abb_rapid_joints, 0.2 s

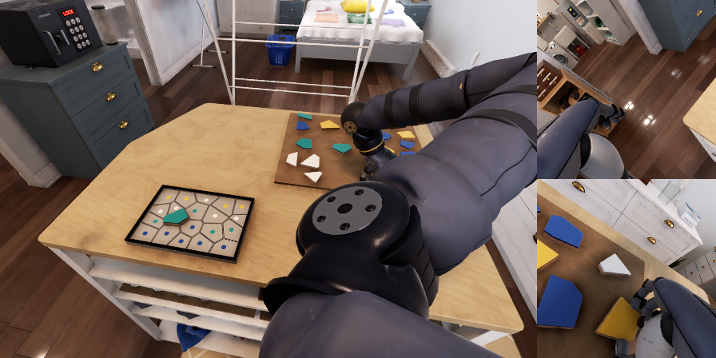R joints 58 126 -94 111 84 -90 159, 53 -630 7, 0 1 -100, -99 -12 0, 26, tips 16 19 107, 16 75 107, 6 44 69, -10 40 61, -21 40 55. L joints 94 12 -69 82 56 -97 63, 610 -9 232, 1 0 -100, -100 0 -1, 96, tips 15 12 123, 21 -106 124, 4 -106 125, -13 -107 122, -28 -104 102. Torso joints 635. Base. Head -61 44. Camera 90 -72 496, 35 -63 -70, -88 -48 0
T_ROB_R: MoveAbsJ [57.6,126.3,-93.9,111.1,83.6,-89.8,159.2], vmax, fine, tool0;
T_ROB_R: g_MoveTo 25.9;
T_ROB_R: Set_thumb [16.3,18.8,106.7];
T_ROB_R: Set_index [16.2,75.4,107.3];
T_ROB_R: Set_middle [6.0,44.0,69.5];
T_ROB_R: Set_ring [-9.8,40.0,61.4];
T_ROB_R: Set_little [-20.7,39.6,55.4];
T_ROB_L: MoveAbsJ [94.1,11.6,-69.4,82.4,55.7,-97.1,62.7], vmax, fine, tool0;
T_ROB_L: g_MoveTo 96.0;
T_ROB_L: Set_thumb [15.1,12.0,123.1];
T_ROB_L: Set_index [21.1,-105.7,124.2];
T_ROB_L: Set_middle [4.0,-106.2,125.3];
T_ROB_L: Set_ring [-12.5,-106.9,121.5];
T_ROB_L: Set_little [-28.1,-104.4,102.2];
Set_torso [634.8];
Set_base [0.0,0.0,0.0];
Set_head [-61.1,44.2];

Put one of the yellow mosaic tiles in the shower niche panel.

T_ROB_R: g_MoveTo 10.9;
T_ROB_R: Set_thumb [16.9,26.7,104.4];
T_ROB_R: Set_index [17.1,67.9,104.8];
T_ROB_R: Set_middle [6.0,44.0,66.5];
T_ROB_R: Set_ring [-9.8,39.9,58.4];
T_ROB_R: Set_little [-19.9,39.0,54.1];
Set_head [-61.0,44.2];
